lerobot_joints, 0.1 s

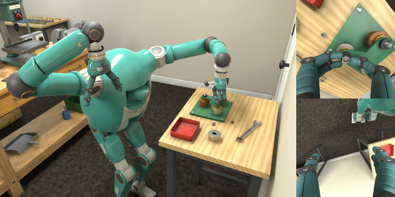R joints 171 103 -96 123 137 -115 -28, 280 -299 1161, 0 0 -100, 0 100 0, 126, tips 0 -75 146, 12 74 147, -12 74 147. L joints 101 80 -64 111 -80 94 -165, 471 257 935, -2 1 -100, -76 65 2, 14, tips 0 17 130, 12 -14 131, -12 -15 130. Torso joints 402. Base. Camera 957 -749 1591, -61 62 -50, 73 68 -5
{"right_j1.pos": 170.5, "right_j2.pos": 103.1, "right_j3.pos": -95.6, "right_j4.pos": 122.9, "right_j5.pos": 136.8, "right_j6.pos": -114.9, "right_j7.pos": -27.8, "right_grip.pos": 100, "right_thumb_x.pos": 0.0, "right_thumb_y.pos": -74.9, "right_thumb_z.pos": 145.6, "right_index_x.pos": 11.5, "right_index_y.pos": 73.6, "right_index_z.pos": 146.7, "right_middle_x.pos": -11.5, "right_middle_y.pos": 73.6, "right_middle_z.pos": 146.7, "left_j1.pos": 100.7, "left_j2.pos": 79.6, "left_j3.pos": -63.7, "left_j4.pos": 110.9, "left_j5.pos": -80.2, "left_j6.pos": 94.2, "left_j7.pos": -164.6, "left_grip.pos": 11, "left_thumb_x.pos": 0.0, "left_thumb_y.pos": 16.5, "left_thumb_z.pos": 129.8, "left_index_x.pos": 11.5, "left_index_y.pos": -14.4, "left_index_z.pos": 130.9, "left_middle_x.pos": -11.5, "left_middle_y.pos": -14.9, "left_middle_z.pos": 130.4, "t1.pos": 402.4, "forward.pos": 0.0, "left.pos": 0.0, "turn_left.pos": 0.0}

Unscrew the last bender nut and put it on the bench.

{"right_j1.pos": 170.5, "right_j2.pos": 103.1, "right_j3.pos": -95.6, "right_j4.pos": 122.8, "right_j5.pos": 136.7, "right_j6.pos": -114.9, "right_j7.pos": -27.9, "right_grip.pos": 100, "right_thumb_x.pos": 0.0, "right_thumb_y.pos": -74.9, "right_thumb_z.pos": 145.6, "right_index_x.pos": 11.5, "right_index_y.pos": 73.6, "right_index_z.pos": 146.8, "right_middle_x.pos": -11.5, "right_middle_y.pos": 73.6, "right_middle_z.pos": 146.8, "left_j1.pos": 100.7, "left_j2.pos": 79.5, "left_j3.pos": -63.7, "left_j4.pos": 110.8, "left_j5.pos": -80.3, "left_j6.pos": 94.1, "left_j7.pos": -164.6, "left_grip.pos": 9, "left_thumb_x.pos": 0.0, "left_thumb_y.pos": 18.2, "left_thumb_z.pos": 129.5, "left_index_x.pos": 11.5, "left_index_y.pos": -9.4, "left_index_z.pos": 131.0, "left_middle_x.pos": -11.5, "left_middle_y.pos": -9.9, "left_middle_z.pos": 130.4, "t1.pos": 402.4, "forward.pos": 0.0, "left.pos": 0.0, "turn_left.pos": 0.0}
